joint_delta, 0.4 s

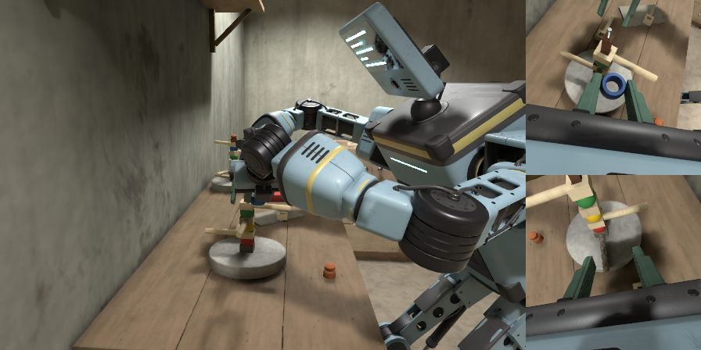R joints -35 127 61 104 136 -34 132, 568 -155 909, 24 73 -64, 95 -31 0, 53. L joints 119 35 -72 88 -61 68 -43, 563 43 974, -5 -76 -65, -100 6 1, 34. Torso joints 310. Base. Camera 705 884 1225, -17 -96 -23, -98 18 0

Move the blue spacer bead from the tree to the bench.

R571558491525493520601500 L396592473545495451387493 T498 B500500500
